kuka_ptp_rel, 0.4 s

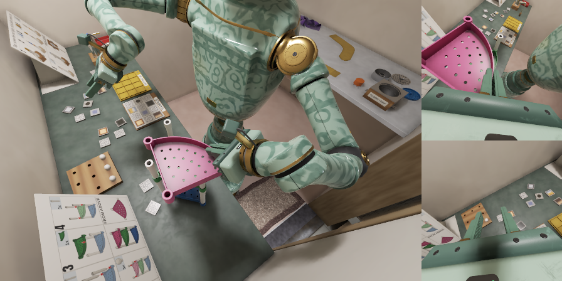R joints 109 36 -102 121 96 -125 -24, 513 -205 322, 67 -38 -64, -50 -87 0, 40. L joints 45 59 -13 110 -102 112 -77, 407 255 358, 6 -76 -64, -100 -9 2, 3. Torso joints 405. Base. Camera 587 415 754, -41 -38 -83, -71 70 3

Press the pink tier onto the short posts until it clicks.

L: PTP_REL {A1 10.97, A2 -3.99, A3 -12.62, A4 -6.90, A5 0.41, A6 9.28, A7 -15.85}
L: GRIP(0.0)
